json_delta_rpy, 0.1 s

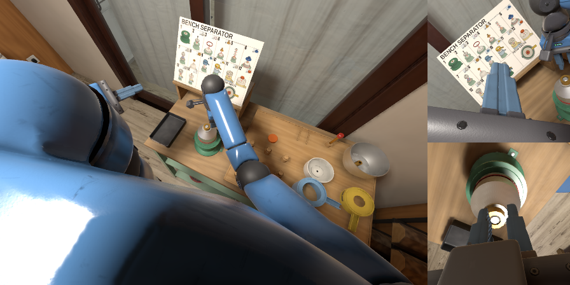R 462 221 233, 1 1 -100, -78 -62 -1, 22. L 322 411 483, 92 -34 -21, -38 -63 -67, 0. Base. Camera 86 29 882, 40 20 -90, 45 -89 0

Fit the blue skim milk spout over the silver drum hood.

{"right": {"position": {"x": 4.9, "y": -22.5, "z": -4.0}, "rotation": {"roll": 0.2, "pitch": -0.3, "yaw": 4.6}}}
